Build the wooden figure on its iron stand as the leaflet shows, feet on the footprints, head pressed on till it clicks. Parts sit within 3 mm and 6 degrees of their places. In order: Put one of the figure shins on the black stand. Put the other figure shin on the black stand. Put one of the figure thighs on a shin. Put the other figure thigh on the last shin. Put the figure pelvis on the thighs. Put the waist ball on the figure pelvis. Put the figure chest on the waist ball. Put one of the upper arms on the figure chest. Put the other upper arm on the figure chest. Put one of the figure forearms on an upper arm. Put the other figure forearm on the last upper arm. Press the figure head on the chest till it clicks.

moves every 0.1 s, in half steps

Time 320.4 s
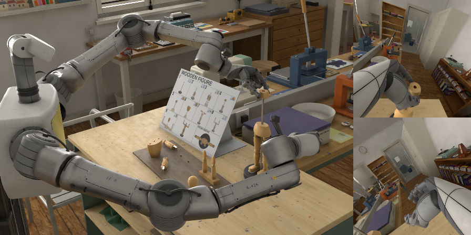C524 R587664572499539592600500501038t514523634i526578636m507578635r489543571e486663487 L568648634553566447430499429021t514475634i516424635m507452571r489454563e449599686

L494502501t499494499
L496504502t499494499
L497504501t499494499
L497504501t499494499
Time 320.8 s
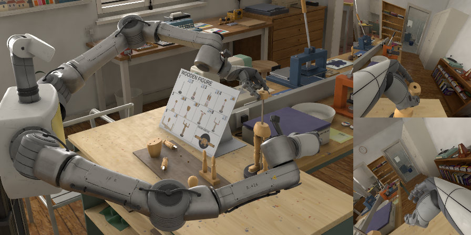C524 R587664572499539592600500501038t514523634i526578636m507578635r489543571e486663487 L568649634553565446430499429021t514475634i516424635m507452571r489454563e449599687

L496504500t499494499
L496506500t499494499
L497506501t499494499
L497504501t499494499
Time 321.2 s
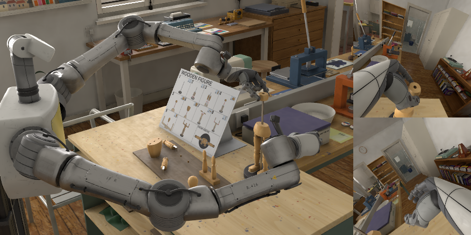C524 R587664572499539592600500501038t514523634i526578636m507578635r489543571e486663487 L568650634553565446430499429021t514475634i516424635m507452571r489454563e449600687

Lt499494499
Lt498494499
Lt498494499
Lt498494499
Lt498493499
Lt498493499
Lt498493499
L496496500t498494499
Lt498494498
